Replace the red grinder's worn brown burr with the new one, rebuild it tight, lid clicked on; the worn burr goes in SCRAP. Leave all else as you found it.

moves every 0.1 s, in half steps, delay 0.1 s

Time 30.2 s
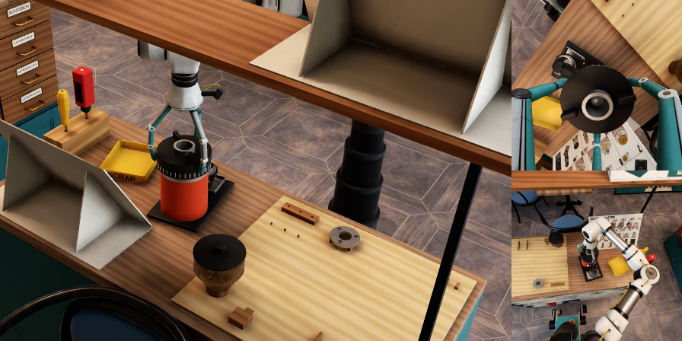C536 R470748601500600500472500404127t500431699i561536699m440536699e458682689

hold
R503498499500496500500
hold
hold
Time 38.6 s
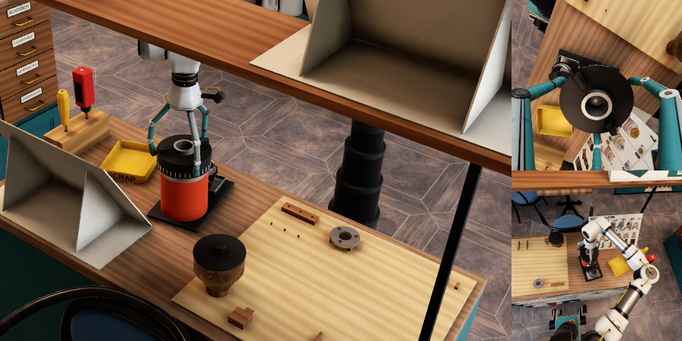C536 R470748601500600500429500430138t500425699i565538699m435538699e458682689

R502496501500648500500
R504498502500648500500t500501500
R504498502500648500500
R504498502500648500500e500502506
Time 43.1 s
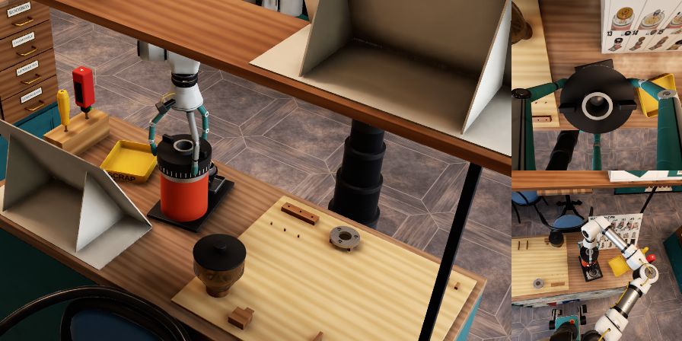C536 R470748601500600500441500581126t500432699i560536700m440536700e458682688

R501496503500344500500t500541497
R501496503500346500500
R501496503500346500500
R501496503500346500500
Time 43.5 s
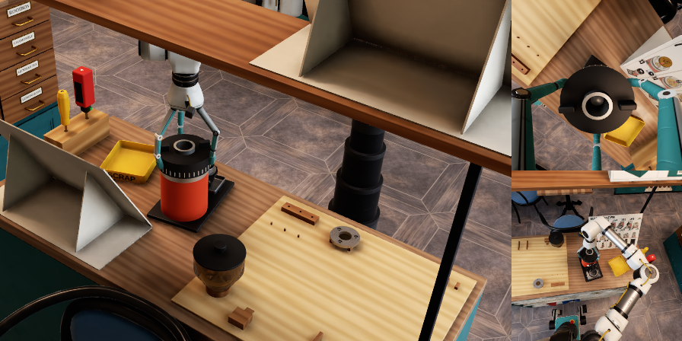C536 R470748601499600500401499511126t500432699i560536700m439536700e458682689

R502496501501346498500
R502496501501348498500e499498502
R500496500500350500500i450469493m552470493
R500496500500364500500
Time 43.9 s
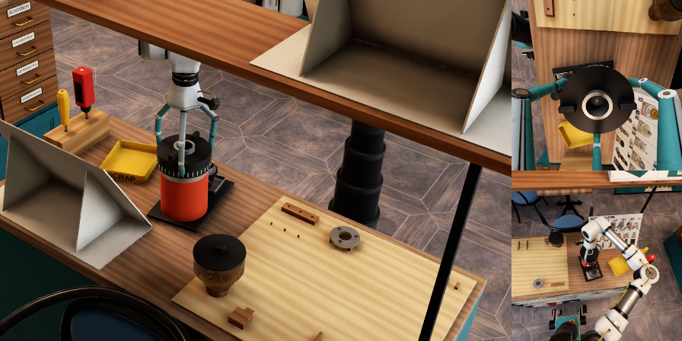C536 R470748601500600500418500443126t500432699i560536700m439536700e458682689

R502496501500384500500
R503496499500420500500
Rt500540498i450469494m551470494
hold
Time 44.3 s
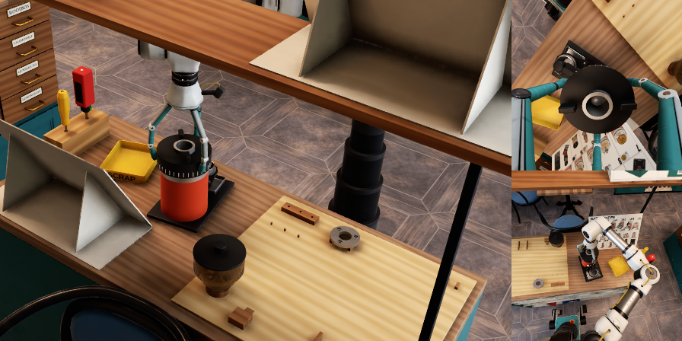C536 R470748601500600499473499404126t500432699i560536700m440536700e458682689

hold
Rt500541497i449468493m552470493
hold
Rt500532499i460476497m540477497
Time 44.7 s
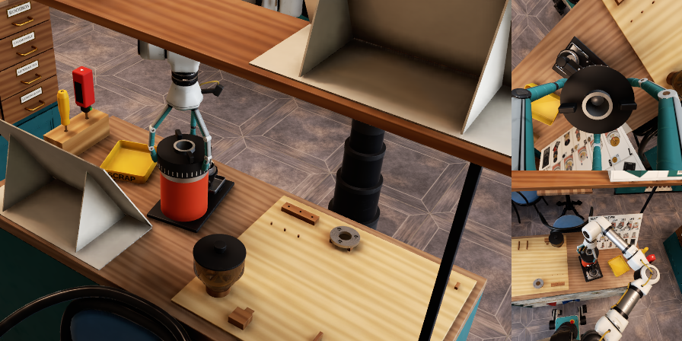C536 R470748601500600499478499403127t500432699i560536700m439536700e458682689

R503496499502502501500t500511501i486492501m514492501
R503496499502504501500t500499500i501500500m499500500
Rt500499500i501501500m499501500
R503498499500510500500t500499500i501501500m498501500
R504498500500526500500t500499500i501501500m498501500
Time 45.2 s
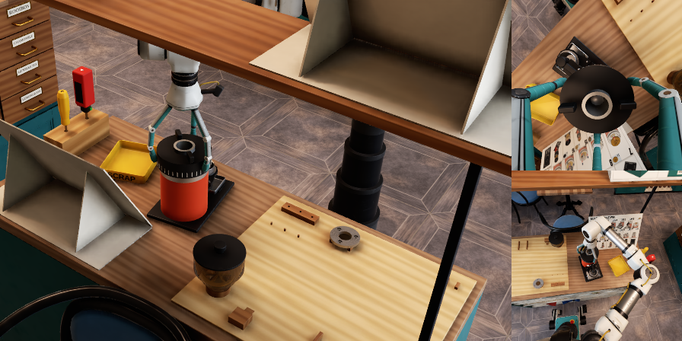C536 R470748601500600500476500403132t500429699i563537699m438537700e458682689

R504498500500550500500t500495500i503502500m496501500
R504498502500584500500t500495501m498501500
R504498502500614500500t500498501i501500500m500499500e500498506
R502498501500634500500i499499500m501499500
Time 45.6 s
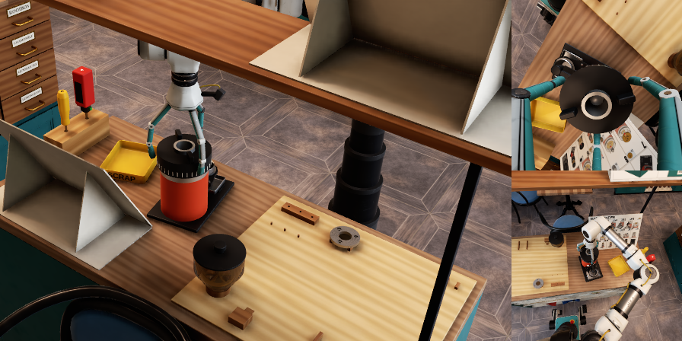C536 R470748601500600500443500418139t500424699i565538699m435538700e458682689

R502496501500644500500t500502500
R502498501500648500500
R504498502500648500500
R504498502500648500500
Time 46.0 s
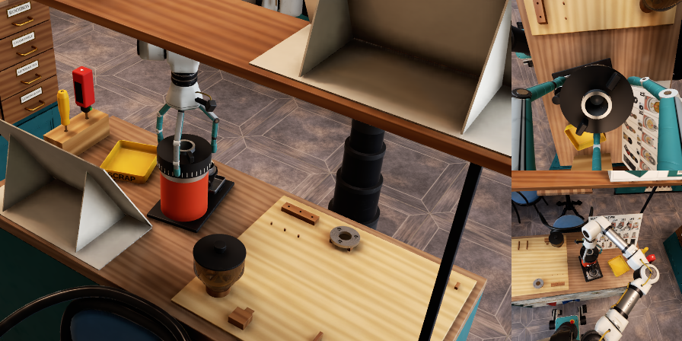C536 R470748601500600500402500482136t500426699i565537699m435537700e458682689

R504496502500648500500e500500506
R504496500499648502500
R503496499499648502500
R504498500499648502500
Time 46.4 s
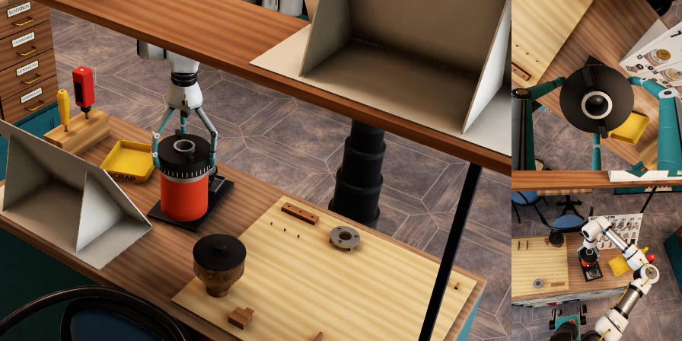C536 R470748601500600500418500557136t500426699i565537699m435537700e458682689

R502498501500648500500
R504498502500648500500
R504498502500648500500e499496502
R504498502500648500500
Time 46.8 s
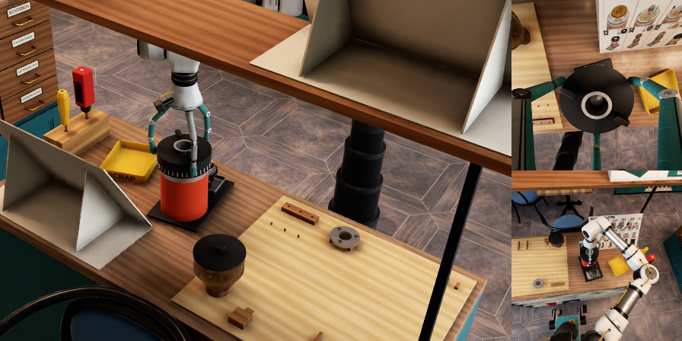C536 R470748601500600500484500599136t500426699i565537699m435537700e458682689

R502496501500648500500
R503496499500648500500
R504496502500650500500
R504498500500648500500
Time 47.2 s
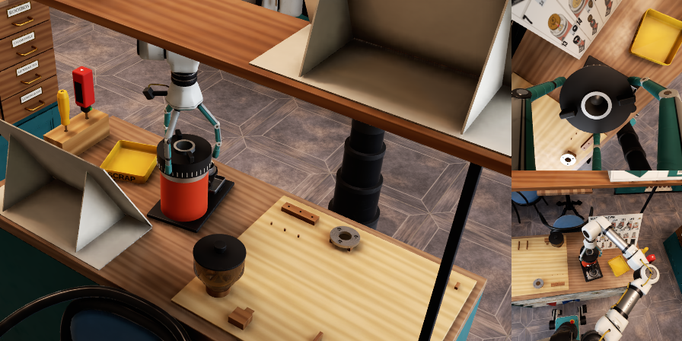C536 R470748601500600500559500581136t500426699i565537699m435537700e458682689

R504496500500648500500
R502496501500648500500
R502498501500642500500
R502498501500604500500
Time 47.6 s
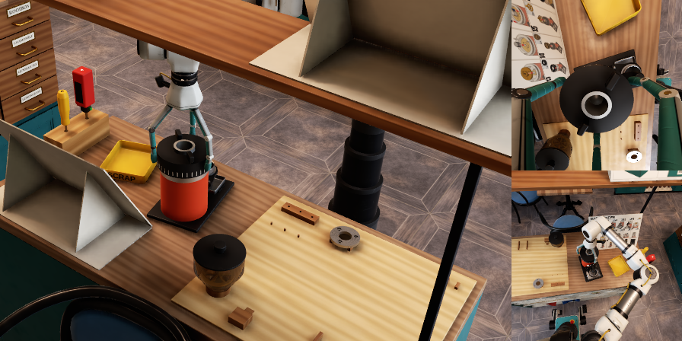C536 R470748601500600500597500524136t500426699i565537699m435537700e458683689

R504498502500562500500
hold
hold
hold
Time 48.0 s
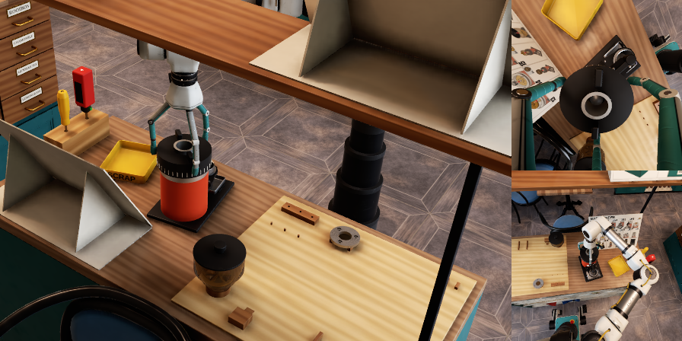C536 R470748601500600500599500488136t500426699i565537699m435537700e458683689

hold
R503498499500498500500t500503500i497498500m502499500
Rt500505500i493496500m507496500
R503498499500496500500t500505500i495497500m504498500
R504498500500496500500t500502500i498499500m501499500
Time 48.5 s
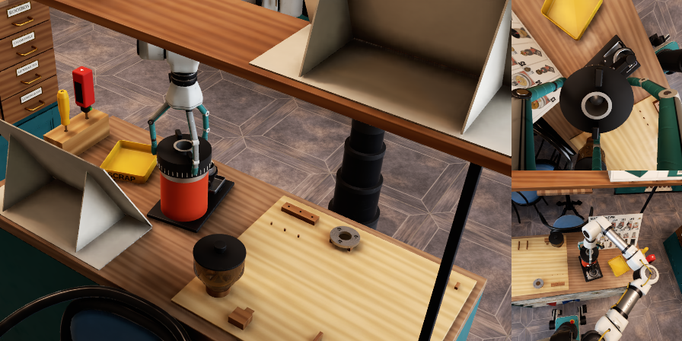C536 R470748601500600500599500488131t500428699i562536699m438536699e458683689

R504496502500494500500t500519501i476486501m523487501
R504496502499490502500t500538499i453472496m547473496e500494500
R504496500499472502500t500553494i436462487m564464488
R504496500499448502500m564464488
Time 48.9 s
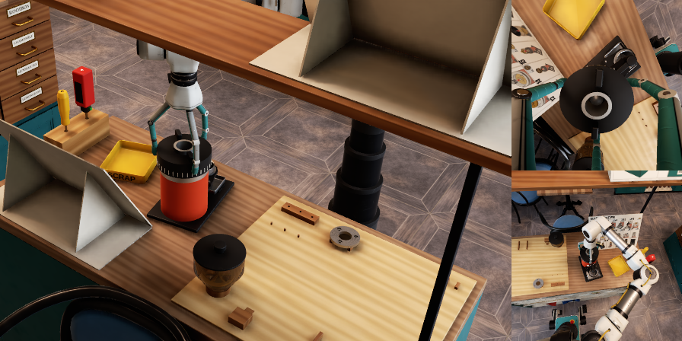C536 R469748601500600500600500492127t500431699i560536699m439535700e458683689

R504496500500412500500t500550495i438462488m563464488
R504496500502382501500t500547496i442464490m559466490
R506496500501360503500t500545497i444465491m557467491
R506496500499350502500t500543497i446466492m555468492
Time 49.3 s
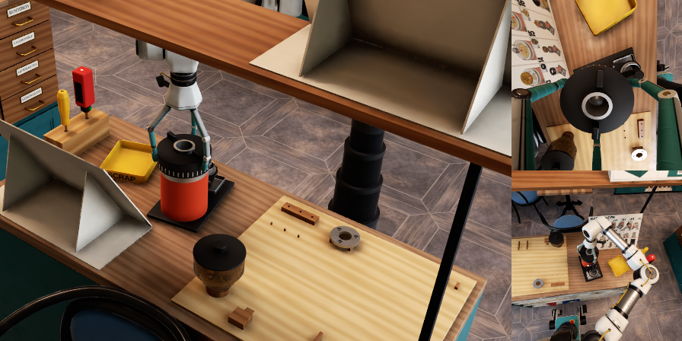C536 R469748601500600500589500545126t500432699i560536699m439535700e458683688

R506496502499346502500t500542497i447466492m554469492e499496508
R506496502500346500500i448467492
R506496502500346500500
R506496502500346500500t500541498i448467493m553470493
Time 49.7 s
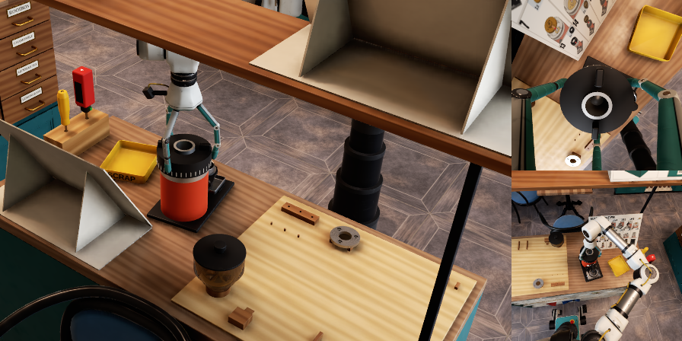C536 R469748601500600500528500596126t500431699i560536699m440535699e458682688

R504496502499346502500i449468493
R504496502499346502500t500540498m552471494
R503496503500346500500i448468493e499496508
R503496503500346500500
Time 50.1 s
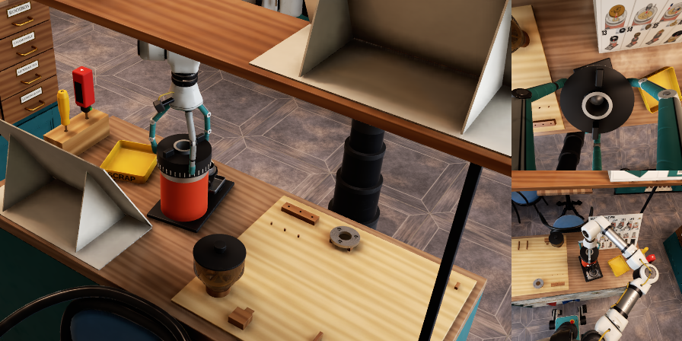C536 R470748601500600500449499586126t500431699i560536699m440536700e458682688

R503496503500346500500
R503496503498348499500
R501496503500348500500t500541498i448467493m553470493
R502496501500348500500
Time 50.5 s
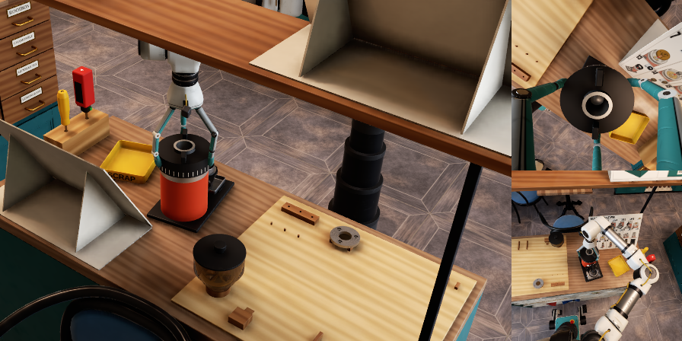C536 R470748601500600500405500531126t500431699i560536699m440536700e458682688

R502496501500346500500
R502496501500346500500e500498506
R502496501500346500500
R502496501500350500500
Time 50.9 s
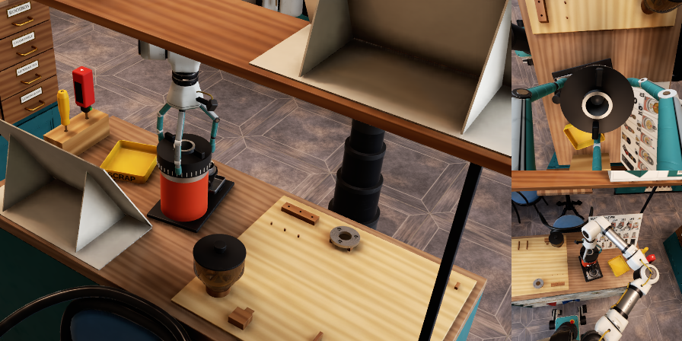C536 R470747601499600500418499443126t500431699i560535699m440536700e458682689

R502494501501364498500
R503492499501384498500
R503490499500422500500
R504488500500456500500
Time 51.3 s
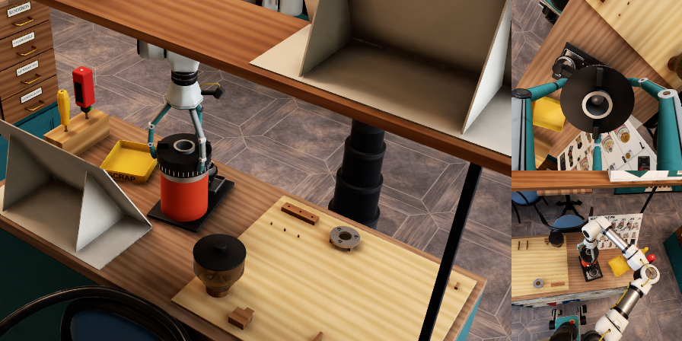C536 R470747601500600500470500405126t500431699i561535699m440536700e458682689

hold
hold
Ri448469493m552469493
hold
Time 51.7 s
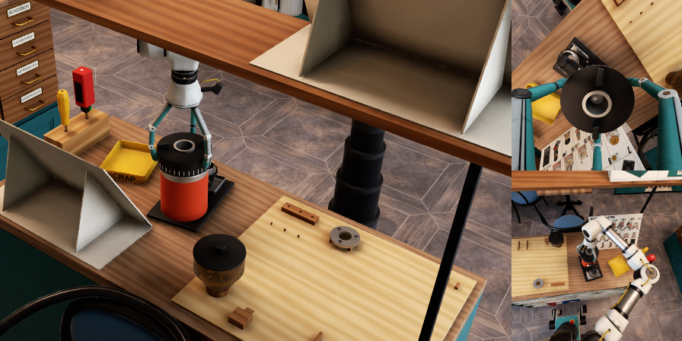C536 R470746601500600500478500402126t500432699i560536699m440536700e458681689

hold
R502472501
R504450500
R508424497
R516414493e502462484
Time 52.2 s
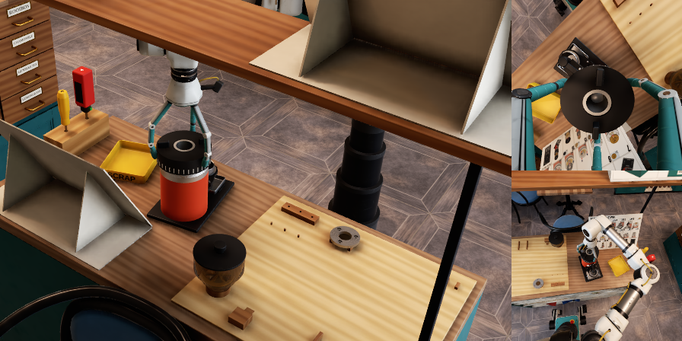C536 R470743601500600500478500403126t500432699i560536699m440536699e458679688

R535426477
R562446458
R593470436
R614484421
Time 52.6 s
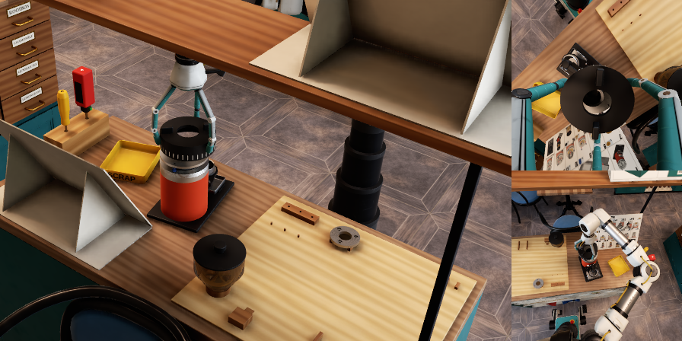C536 R475732597500600500478500403126t500432699i560536699m440536699e459675681

R622492418
R618498422
R596504438
R573514452
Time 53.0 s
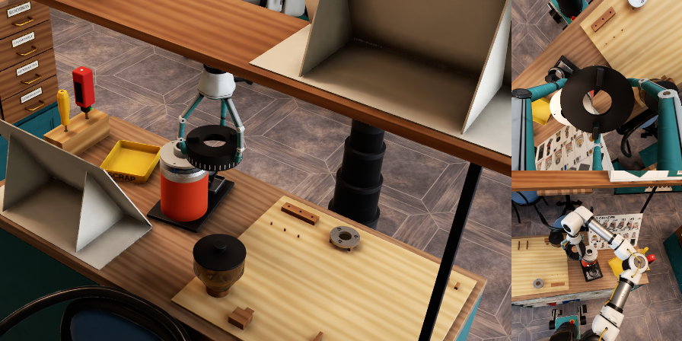C536 R493732584500600500478500403126t500432699i560536699m440536699e464674665

R558536463
R552562467
R556592462
R562614458
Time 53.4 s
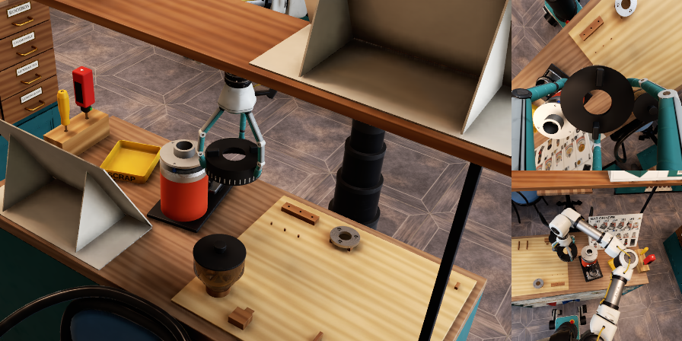C536 R502738578500600500478500403126t500432699i560536699m440536699e467678657

R568628454
R571636453
R573638454e540564443
R570636455
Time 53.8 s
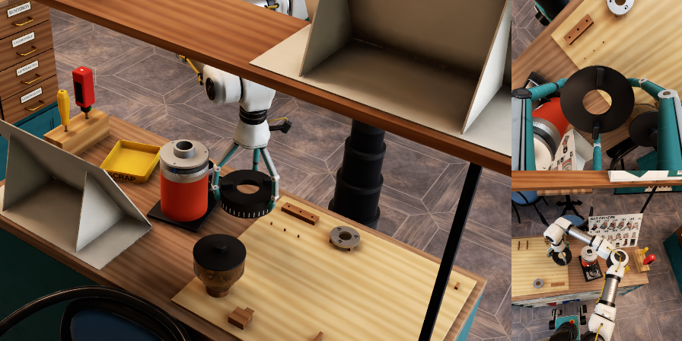C536 R510756572500600501478501403126t500432699i560536699m440536699e471686651

R561624462
R546608471
R531584482
R516560492
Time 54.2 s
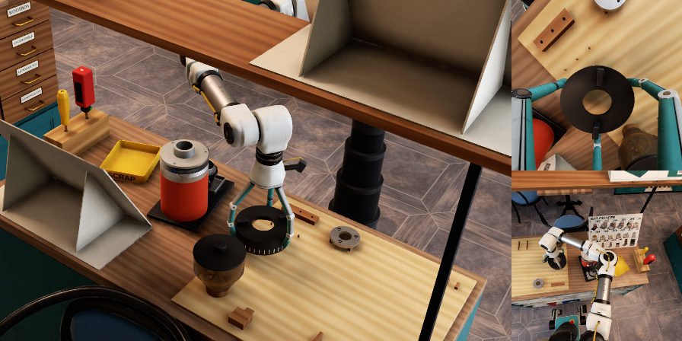C536 R520776565500600501478501403126t500432699i560536699m440536699e477695643

R508534497
R504516502
hold
hold
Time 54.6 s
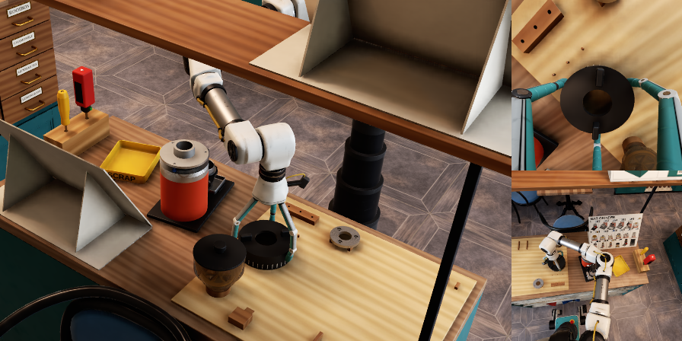C536 R521784564500600500478500403126t500432699i560536699m440536699e479699641

R502502501t500530499i461476497m540477497
Rt500510501i487492501m514492501
R502500501t500499500i501500500m499500500
Rt500499500i501501500m499501500
Rt500499500i501501500m499501500
Rt500498500i501501500m499501500
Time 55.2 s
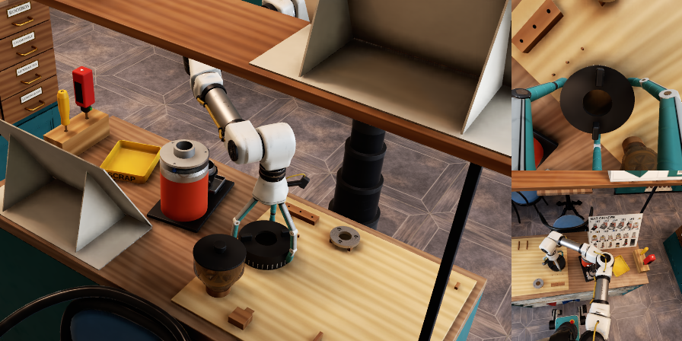C536 R521784564500600500478500403132t500429699i563538699m437537699e479699641

Rt500493500i504502500m495502500
Rt500491500i507503500m492503500
Ri505502500m495502500
Rt500498500i502500500m499500500
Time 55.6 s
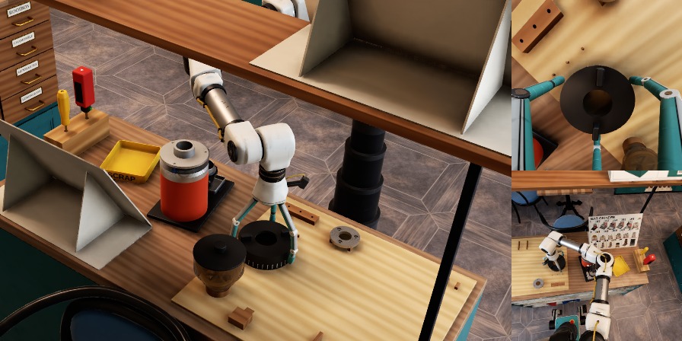C536 R521785564500600500478500403147t500420699i569540699m431540699e479699641

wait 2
R502494501
R502476501
R502452501
R504432500
R504424502
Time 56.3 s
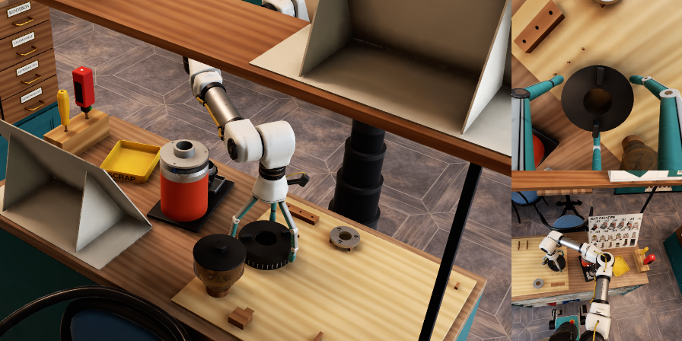C536 R521781564500600500478500403146t500420699i569540699m431540699e479697642

R504440502
hold
hold
hold
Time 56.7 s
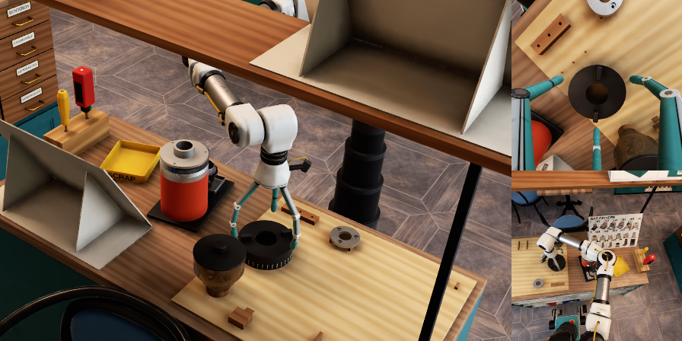C536 R521772564500600500478500403146t500420699i569540699m431540699e478693641

hold
hold
R497476503499504502500t500508500i495497500m505497500
R489450511499512502500t500513500i490494500m510494500
R472416521500526500500t500514500i489494500m511494500
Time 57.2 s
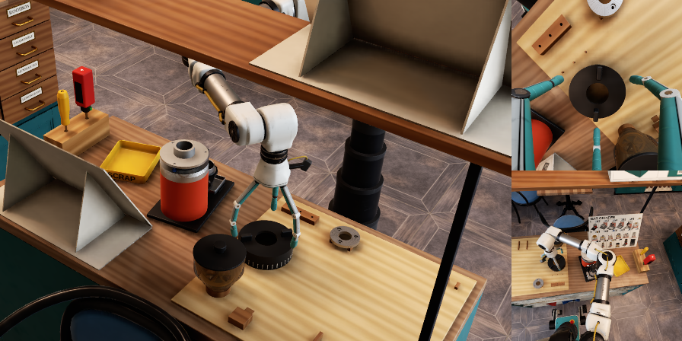C536 R521771564500600500477500403138t500426699i566538699m435538699e477692642

R458394535500540500500t500514500i489494500m511494500
R442374543500552500500t500514500i489494500m511494500
R431366552502560501500t500514500i489494500m511494500
R423366557502570501500t500506500i490494500m510494500
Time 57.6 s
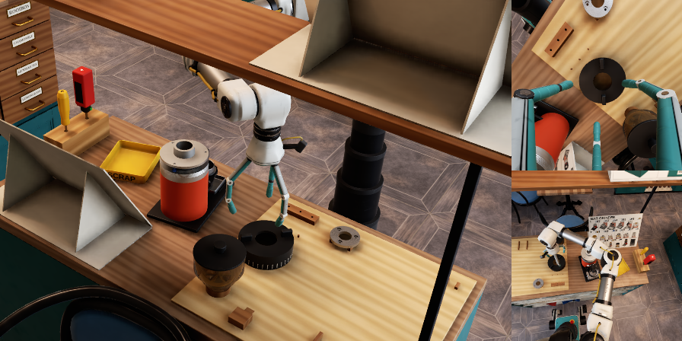C536 R514755569500600499457499410102t500445699i551529699m450529699e472684649

R414376564502578501500t500504500i495497500m504497500
R400406576500592500500m501499500
R385436587500604500500t500508500i493496500m507496500
R374466593500612500500t500500501i498499500m502499500
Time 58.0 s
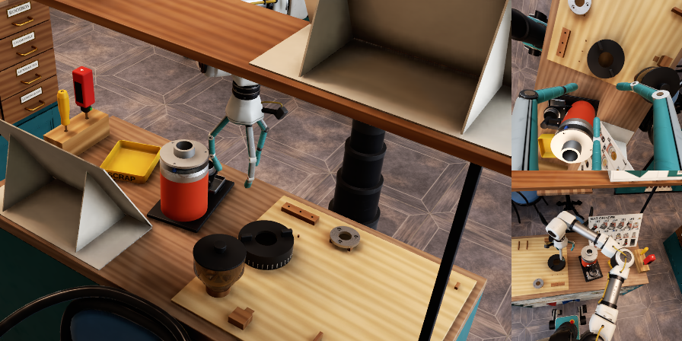C536 R500737579500600499423499436087t500452699i544525699m456525699e464677663

R370482596503614499500
R380492589503608499500
R395496578502596501500
R419496562502576501500
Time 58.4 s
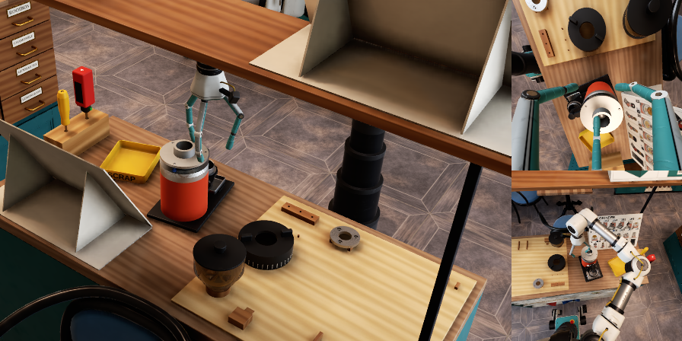C536 R480734594501600500400500491084t500451700i542524699m458524699e459677680

R441496545501556503500
R465496527499534502500
hold
hold
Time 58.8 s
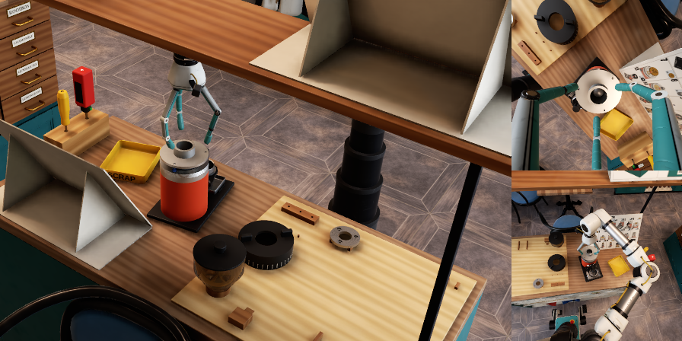C536 R470734601500600500402500521084t500451700i542524699m458524699e458677687

hold
hold
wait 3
R504516500t500505499i496497500m504498500e500500506
R504534500
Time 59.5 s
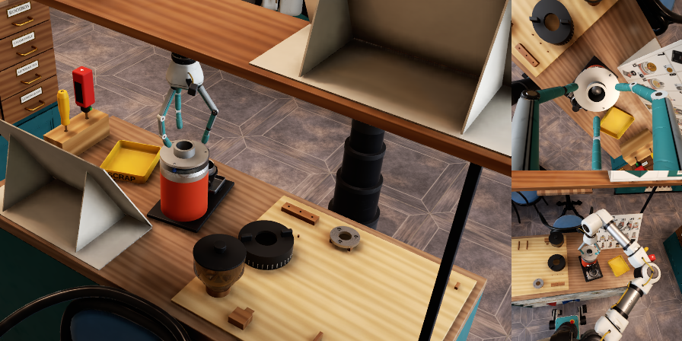C536 R470734601500600500403500522084t500451700i541524699m458524699e458677688

R504548502t500505500i496497500m504497500
R504550502t500508499i489494499m511494499
R502536501t500501500i499500500m501499500
R502520501500500500500
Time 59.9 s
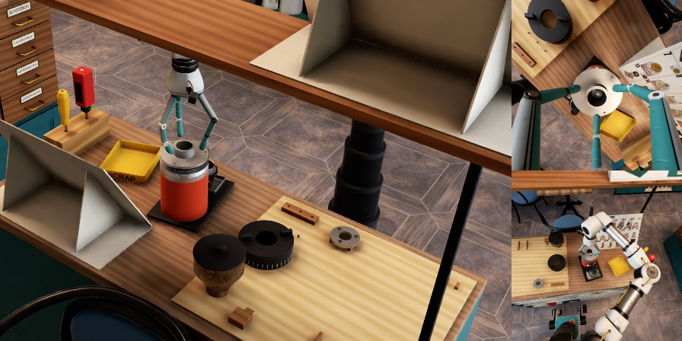C536 R470740601500600500403500522068t500459699i535520699m465520699e458678688

Rt500497501
hold
hold
Rt500503500i498499500m502499500
R504496500t500508500i493496500m507496500
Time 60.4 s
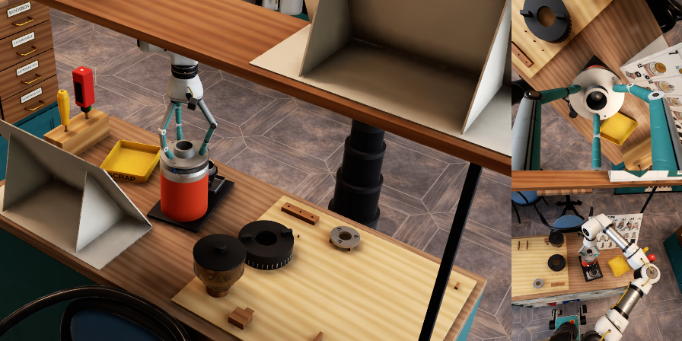C536 R469743601500600500403500522072t500458700i537521699m463521699e458679688

Rt500512500i490494500m510494500
Rt500511500i490494500m510494500
Rt500506499i493496499m507496499
Rt500519495i477487493m523487493
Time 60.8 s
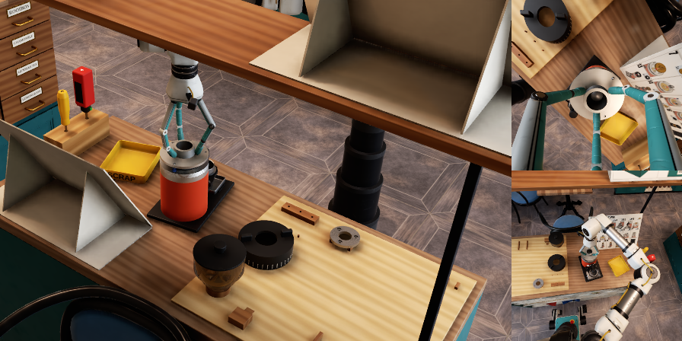C536 R470743601500600500403500522048t500470700i527515699m473515699e458679688

Rt500529490i465480486m536480486
hold
Rt500526492i467481487m532480487
Rt500524493i468481488
Rm532481488
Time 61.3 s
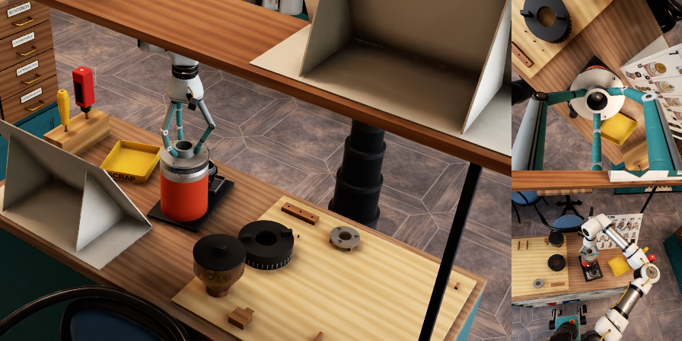C536 R470743601500600500402500522044t500472698i525515699m475515699e458679688

hold
hold
Rt500523493i469481488m531481488
hold
R501494503i470482488
Ri469482488
hold
Ri469481488
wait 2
R504472502
R507448499
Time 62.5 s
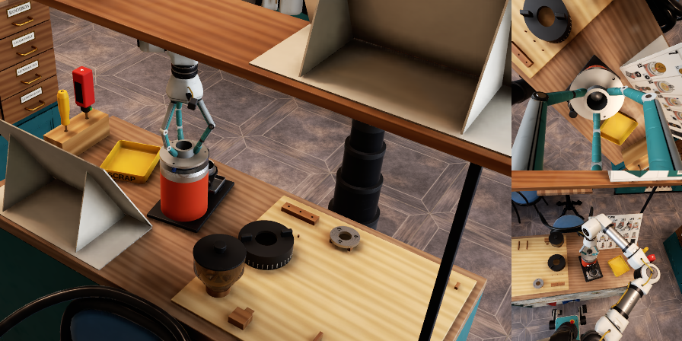C536 R469743601500600500403500522044t500472698i525515699m475514699e458679689

R519432486500506500500
R535432467500514500500
R562448439500526500500
R585466412500536500500
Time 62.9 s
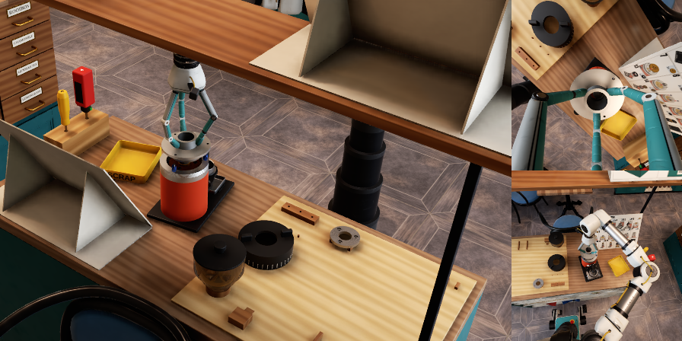C536 R473734597500600500404500528044t500472698i525515699m475515699e459676683

R606482394500544500500
R616494385500550500500
R620504380500552500500
R620512378499552502500
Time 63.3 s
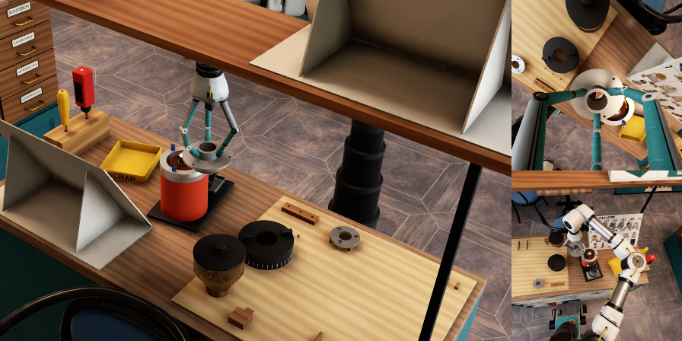C536 R489733580500600500414500551044t500472698i525515699m475515699e464675663

R620520378499552502500
R620524380499552502500
R619526382497552501500
R617530381497552501500
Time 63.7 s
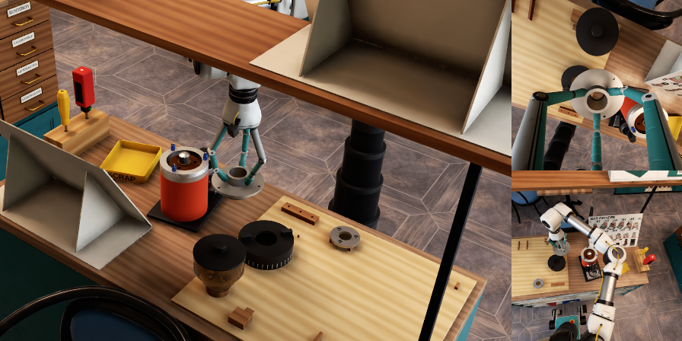C536 R505736563500600501429499570044t500472698i525515699m475515699e473676647

R616540385497550501500
R610556389497548501500
R601580399497544501500
R590600411498538499500
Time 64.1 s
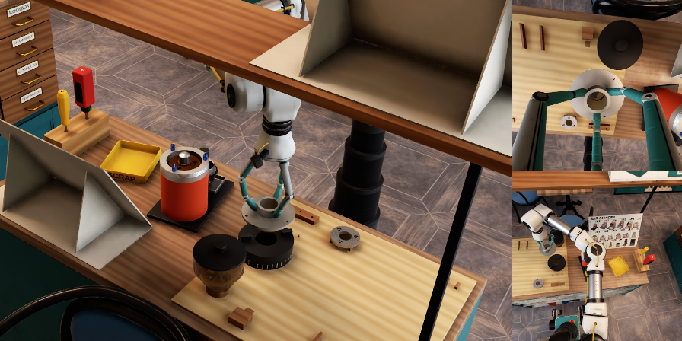C536 R524746542500600501453499588044t500472698i525515699m475515699e493680625

R576622425498532499500
R562632439497526501500
R545630458497520501500
R529618475
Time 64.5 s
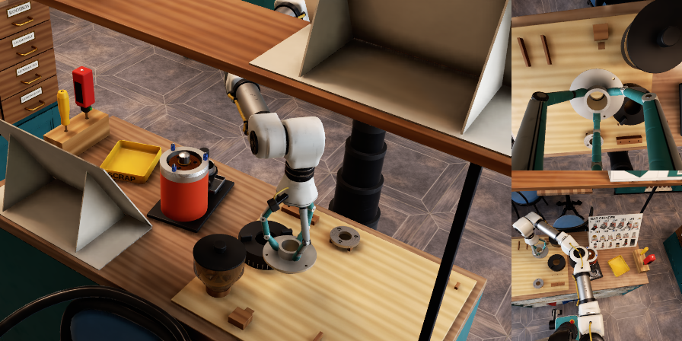C536 R534766531500600501468499595044t500472698i525515699m475515699e507689616

R515592489
R505566498
R504538502t500522494
hold
